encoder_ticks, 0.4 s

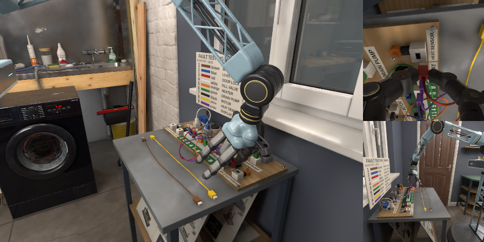R joints 7 66 -28 82 -123 -57 -56, 763 -227 70, 3 33 -94, -99 11 0, 10, tips 0 -18 176, 30 109 169, 0 15 178, -30 106 171. Torso joints 650. Base. Camera 354 -707 447, 40 84 -36, 90 -44 -2
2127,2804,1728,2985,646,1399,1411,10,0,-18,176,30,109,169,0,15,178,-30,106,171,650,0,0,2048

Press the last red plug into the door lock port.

2075,2712,1697,3067,667,1406,1507,0,0,3,166,30,109,169,0,-16,161,-30,97,175,650,0,0,2048
